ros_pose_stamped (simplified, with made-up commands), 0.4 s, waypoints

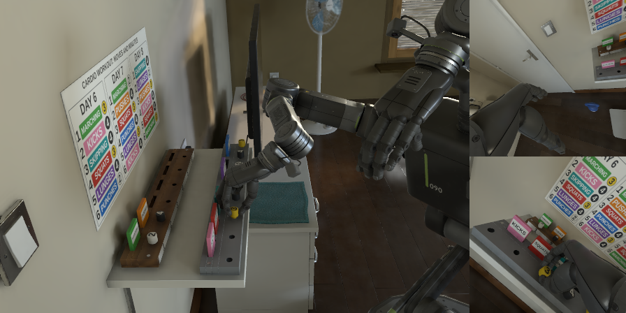R 591 -257 905, 23 -11 -97, 87 -41 26, 16, tips 15 30 125, 24 60 126, 6 62 125, -10 40 66, -21 39 59. L 509 113 1179, 0 0 -100, -100 0 0, 96, tips 15 12 123, 21 -106 124, 4 -106 125, -13 -107 122, -28 -104 102. Base. Camera 1011 503 1501, -44 -77 -46, -85 52 -7
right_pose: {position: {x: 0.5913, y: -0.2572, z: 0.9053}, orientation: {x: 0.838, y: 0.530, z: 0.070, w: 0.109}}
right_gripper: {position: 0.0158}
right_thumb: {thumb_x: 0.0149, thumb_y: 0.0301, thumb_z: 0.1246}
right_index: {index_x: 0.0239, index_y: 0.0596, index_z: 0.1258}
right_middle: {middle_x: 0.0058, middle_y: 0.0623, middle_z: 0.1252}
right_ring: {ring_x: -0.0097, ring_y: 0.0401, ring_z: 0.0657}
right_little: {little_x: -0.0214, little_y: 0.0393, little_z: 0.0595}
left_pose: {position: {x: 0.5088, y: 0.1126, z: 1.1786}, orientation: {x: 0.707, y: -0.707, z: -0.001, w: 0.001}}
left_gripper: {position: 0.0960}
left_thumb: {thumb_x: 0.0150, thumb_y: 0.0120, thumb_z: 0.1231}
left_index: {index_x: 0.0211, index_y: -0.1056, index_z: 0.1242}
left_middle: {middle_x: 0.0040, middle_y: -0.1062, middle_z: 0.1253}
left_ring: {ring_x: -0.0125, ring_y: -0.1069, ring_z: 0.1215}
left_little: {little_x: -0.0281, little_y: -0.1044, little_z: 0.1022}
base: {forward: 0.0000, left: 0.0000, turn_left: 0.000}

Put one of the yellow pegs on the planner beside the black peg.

right_pose: {position: {x: 0.5956, y: -0.2635, z: 0.9651}, orientation: {x: 0.838, y: 0.530, z: 0.074, w: 0.109}}
right_gripper: {position: 0.0000}
right_thumb: {thumb_x: 0.0168, thumb_y: 0.0459, thumb_z: 0.1197}
right_index: {index_x: 0.0228, index_y: 0.0540, index_z: 0.1235}
right_middle: {middle_x: 0.0060, middle_y: 0.0548, middle_z: 0.1223}
right_ring: {ring_x: -0.0097, ring_y: 0.0401, ring_z: 0.0603}
right_little: {little_x: -0.0202, little_y: 0.0398, little_z: 0.0551}
left_pose: {position: {x: 0.5085, y: 0.1127, z: 1.1788}, orientation: {x: 0.707, y: -0.707, z: -0.001, w: 0.000}}
base: {forward: 0.0003, left: 0.0002, turn_left: 0.000}
